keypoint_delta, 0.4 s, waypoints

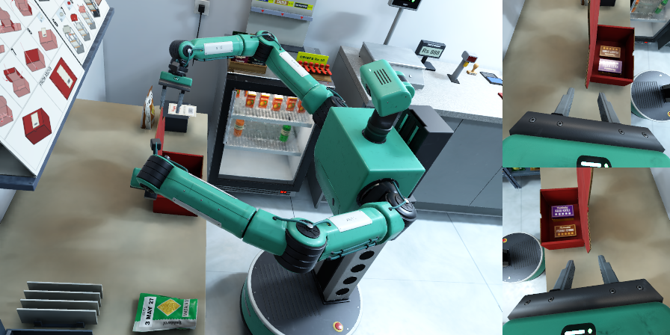R -131 844 1196, -8 83 -55, -99 -14 -8, 46. L -121 841 793, -13 82 56, 99 13 4, 47. Base. Camera 1052, 13 66 74, 98 -20 0

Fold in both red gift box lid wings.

R494498498494497493493497500 L498498501497500502497499500
